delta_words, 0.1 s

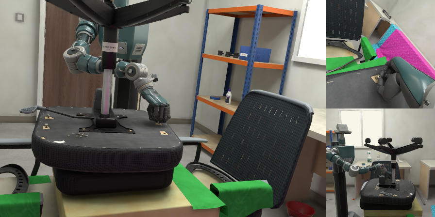R 19 325 1242, 7 100 -5, 83 -9 -55, 0, tips 17 35 106, 19 52 107, 7 45 75, -10 41 66, -22 40 59. Camera 1144, 2 21 98, 99 -11 0

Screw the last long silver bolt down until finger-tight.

R right 2 away 2 tipaway 0 open 5t502495500i499506500m500500500r500500500l500500500
